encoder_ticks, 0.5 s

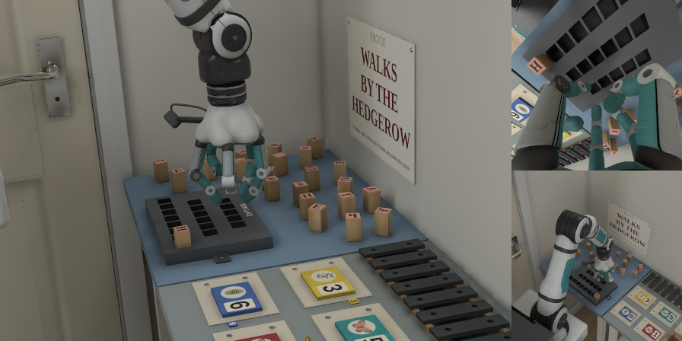R joints -7 27 118 -1 35 15, 516 55 71, 0 -1 -100, 99 -13 0, 28, tips 0 -29 146, 26 -9 108, 11 15 146, -11 15 146, -26 -8 108. Torso joints 670. Camera 107 -1126 559, 33 88 -34, 93 -37 -6
1968,2356,3393,2040,2442,2218,28,0,-29,146,26,-9,108,11,15,146,-11,15,146,-26,-8,108,670

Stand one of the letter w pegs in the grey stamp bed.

1933,2539,3070,2043,2580,2240,27,0,-29,146,26,-9,108,11,15,146,-11,15,146,-26,-8,109,670
